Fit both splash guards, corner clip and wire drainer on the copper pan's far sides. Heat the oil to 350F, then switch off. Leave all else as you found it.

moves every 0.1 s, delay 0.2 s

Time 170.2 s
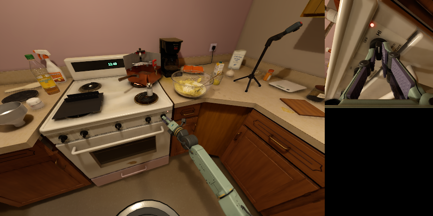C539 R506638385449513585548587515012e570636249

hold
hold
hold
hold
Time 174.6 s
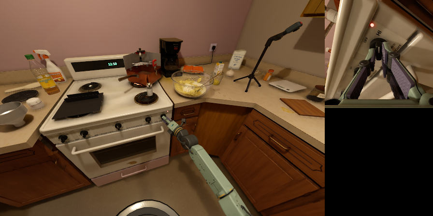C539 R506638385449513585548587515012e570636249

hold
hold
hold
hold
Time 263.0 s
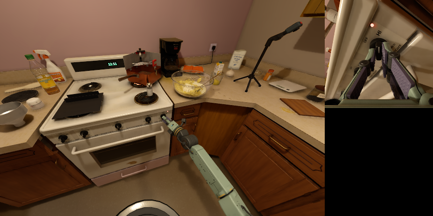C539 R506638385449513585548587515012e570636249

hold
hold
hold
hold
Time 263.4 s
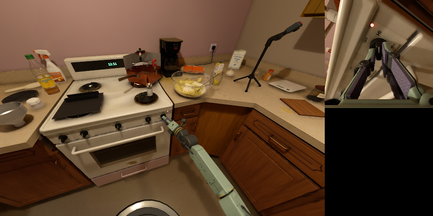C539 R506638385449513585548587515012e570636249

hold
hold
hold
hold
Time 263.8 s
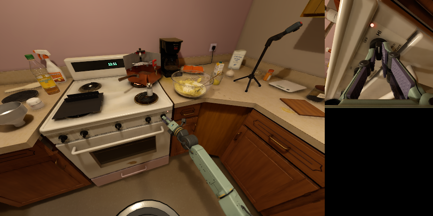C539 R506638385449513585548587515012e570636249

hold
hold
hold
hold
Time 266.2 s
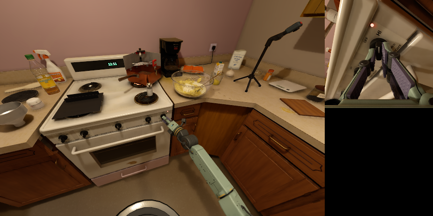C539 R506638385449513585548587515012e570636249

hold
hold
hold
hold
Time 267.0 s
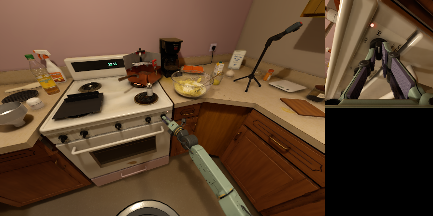C539 R506638385449513585548587515012e570636249

hold
hold
hold
hold
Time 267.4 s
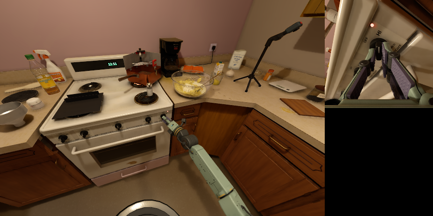C539 R506638385449513585548587515012e570636249

hold
hold
hold
hold
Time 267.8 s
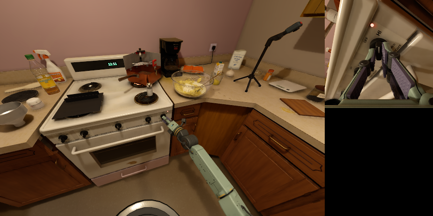C539 R506638385449513585548587515012e570636249

hold
hold
hold
hold
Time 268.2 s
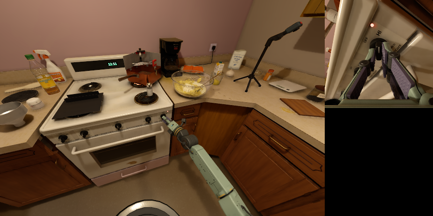C539 R506638385449513585548587515012e570636249

hold
hold
hold
hold
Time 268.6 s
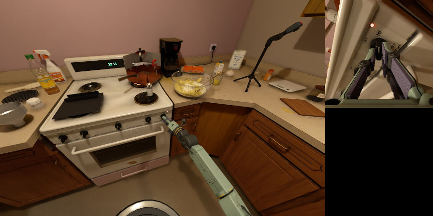C539 R506638385449513585548587515012e570636249

hold
hold
hold
hold
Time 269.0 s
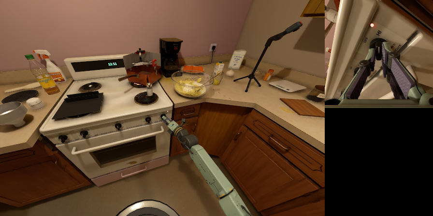C539 R506638385449513585548587515012e570636249

hold
hold
hold
hold
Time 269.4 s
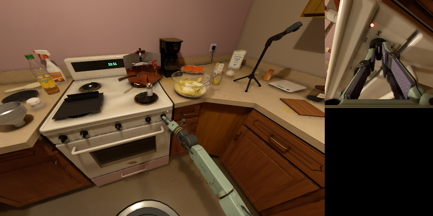C539 R506638385449513585548587515012e570636249

hold
hold
hold
hold
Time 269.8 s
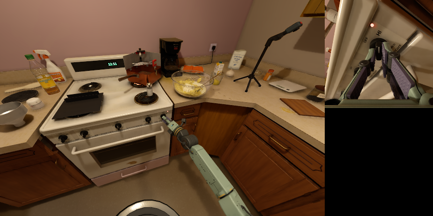C539 R506638385449513585548587515012e570636249

hold
hold
hold
hold
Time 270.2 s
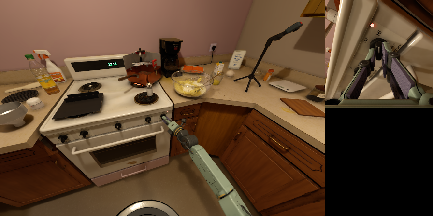C539 R506638385449513585548587515012e570636249

hold
hold
hold
hold
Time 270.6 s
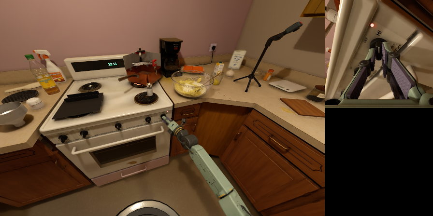C539 R506638385449513585548587515012e570636249

hold
hold
hold
hold
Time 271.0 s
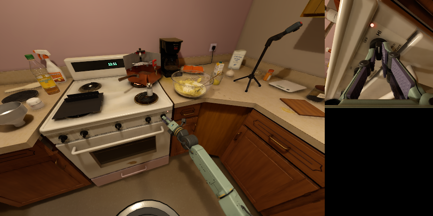C539 R506638385449513585548587515012e570636249

hold
hold
hold
hold
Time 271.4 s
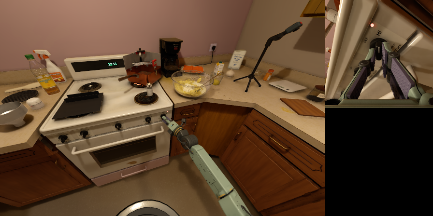C539 R506638385449513585548587515012e570636249

hold
hold
hold
hold
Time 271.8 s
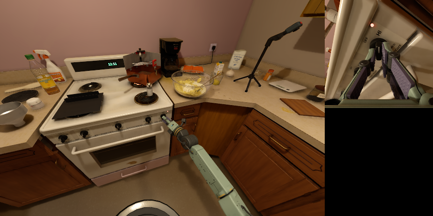C539 R506638385449513585548587515012e570636249

hold
hold
hold
hold
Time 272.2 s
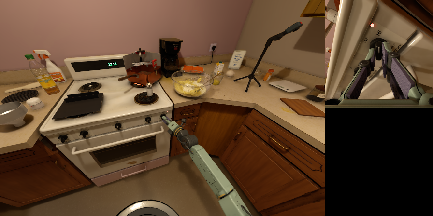C539 R506638385449513585548587515012e570636249

hold
hold
hold
hold
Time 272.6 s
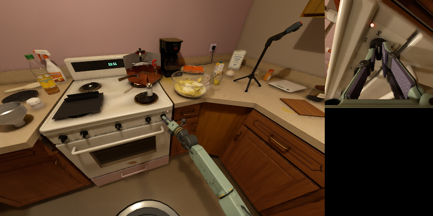C539 R506638385449513585548587515012e570636249

hold
hold
hold
hold
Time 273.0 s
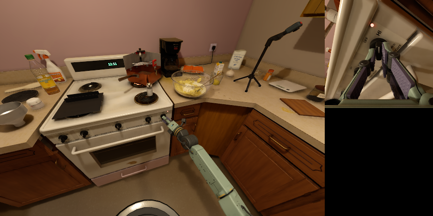C539 R506638385449513585548587515012e570636249

hold
hold
hold
hold
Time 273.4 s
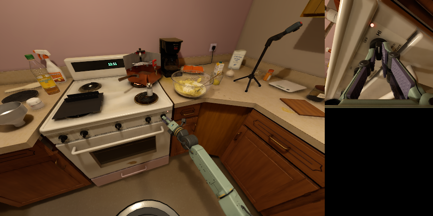C539 R506638385449513585548587515012e570636249

hold
hold
hold
hold
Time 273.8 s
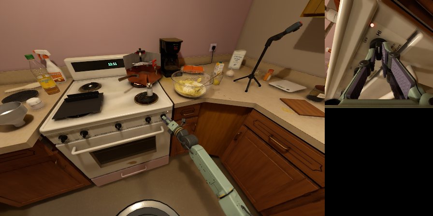C539 R506638385449513585548587515012e570636249

hold
hold
hold
hold
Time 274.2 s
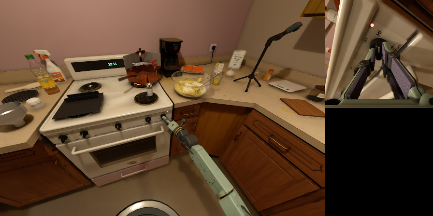C539 R506638385449513585548587515012e570636249

hold
hold
hold
hold
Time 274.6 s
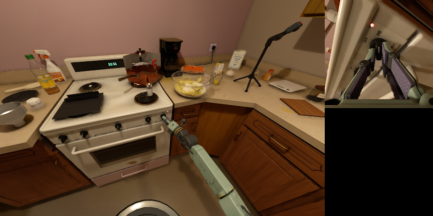C539 R506638385449513585548587515012e570636249

hold
hold
hold
hold
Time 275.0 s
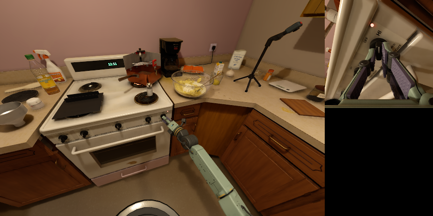C539 R506638385449513585548587515012e570636249

hold
hold
hold
hold
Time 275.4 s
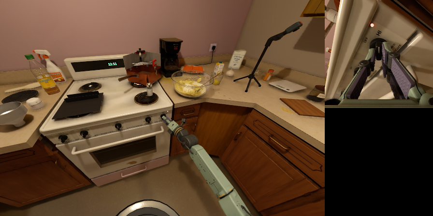C539 R506638385449513585548587515012e570636249

hold
hold
hold
hold
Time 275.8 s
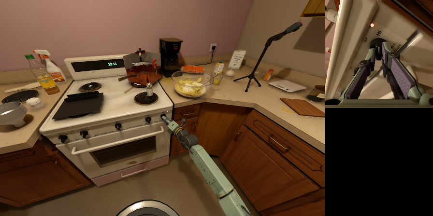C539 R506638385449513585548587515012e570636249

hold
hold
hold
hold
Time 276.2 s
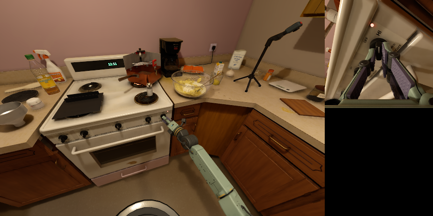C539 R506638385449513585548587515012e570636249

hold
hold
hold
hold
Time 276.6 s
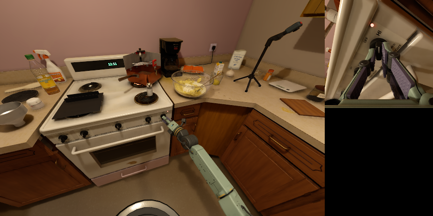C539 R506638385449513585548587515012e570636249

hold
hold
hold
hold
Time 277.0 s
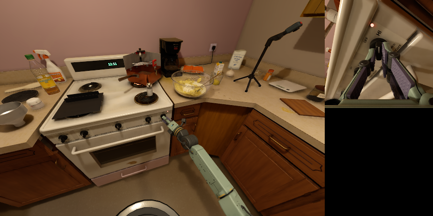C539 R506638385449513585548587515012e570636249

hold
hold
hold
hold
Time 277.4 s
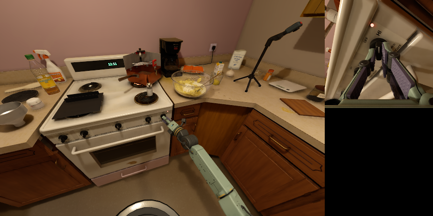C539 R506638385449513585548587515012e570636249

hold
hold
hold
hold
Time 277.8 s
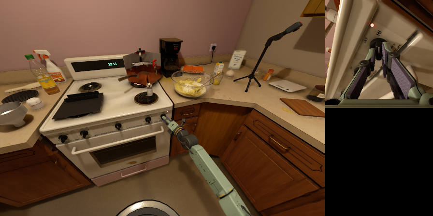C539 R506638385449513585548587515012e570636249

hold
hold
hold
hold
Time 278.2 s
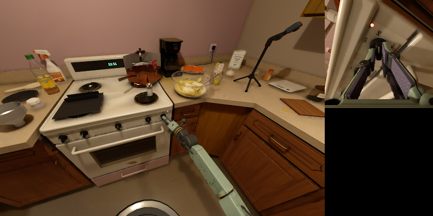C539 R506638385449513585548587515012e570636249

hold
hold
hold
hold
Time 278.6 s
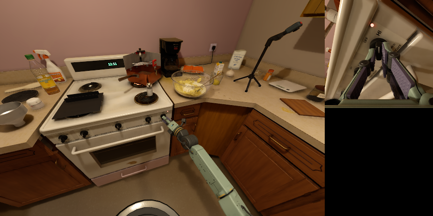C539 R506638385449513585548587515012e570636249

hold
hold
hold
hold
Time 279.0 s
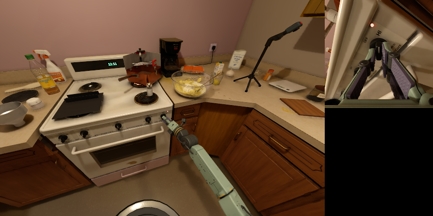C539 R506638385449513585548587515012e570636249

hold
hold
hold
hold
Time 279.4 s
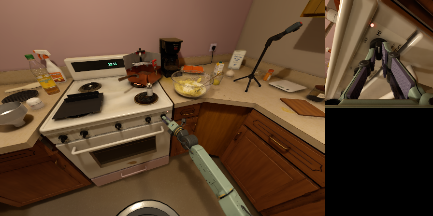C539 R506638385449513585548587515012e570636249

hold
hold
hold
hold
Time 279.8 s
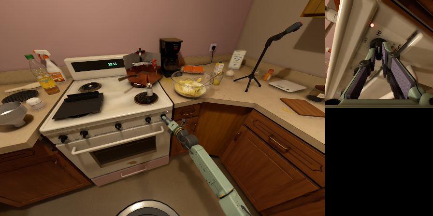C539 R506638385449513585548587515012e570636249

hold
hold
hold
hold
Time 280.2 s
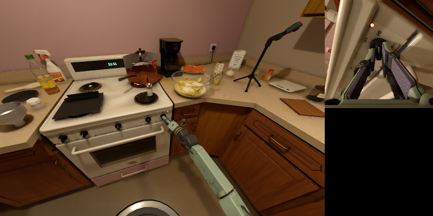C539 R506638385449513585548587515012e570636249

hold
hold
hold
hold
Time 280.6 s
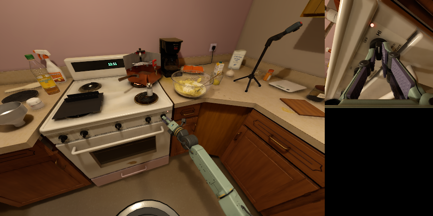C539 R506638385449513585548587515012e570636249

hold
hold
hold
hold
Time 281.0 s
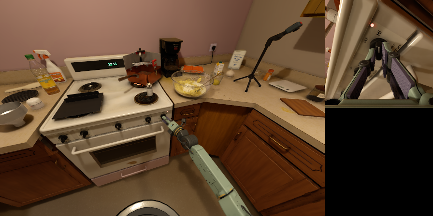C539 R506638385449513585548587515012e570636249

hold
hold
hold
hold
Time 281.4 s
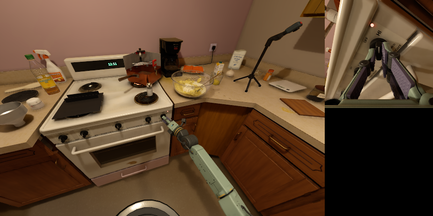C539 R506638385449513585548587515012e570636249

hold
hold
hold
hold
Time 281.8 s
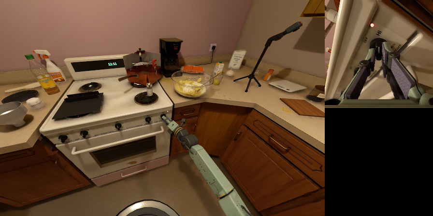C539 R506638385449513585548587515012e570636249

hold
hold
hold
hold
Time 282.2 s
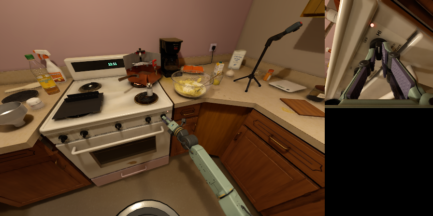C539 R506638385449513585548587515012e570636249

hold
hold
hold
hold
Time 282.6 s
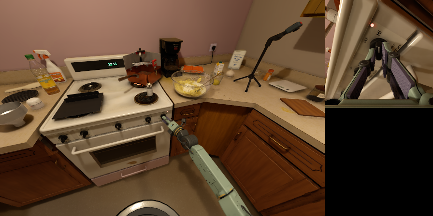C539 R506638385449513585548587515012e570636249

hold
hold
hold
hold
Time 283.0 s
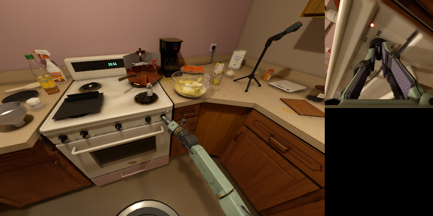C539 R506638385449513585548587515012e570636249

hold
hold
hold
hold
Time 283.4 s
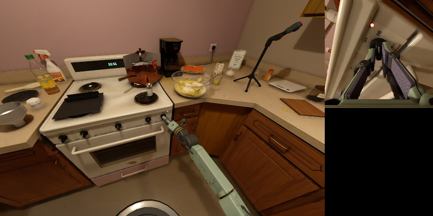C539 R506638385449513585548587515012e570636249

hold
hold
hold
hold
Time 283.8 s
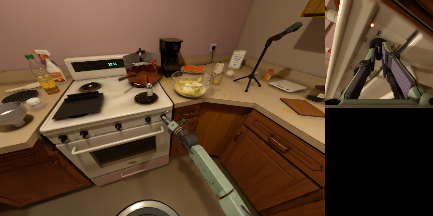C539 R506638385449513585548587515012e570636249

hold
hold
hold
hold
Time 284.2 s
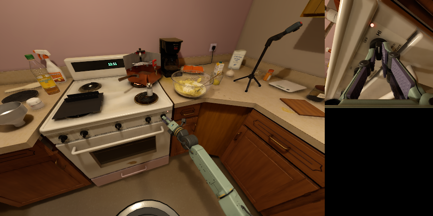C539 R506638385449513585548587515012e570636249

hold
hold
hold
hold
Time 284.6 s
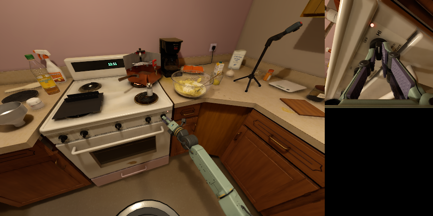C539 R506638385449513585548587515012e570636249

hold
hold
hold
hold
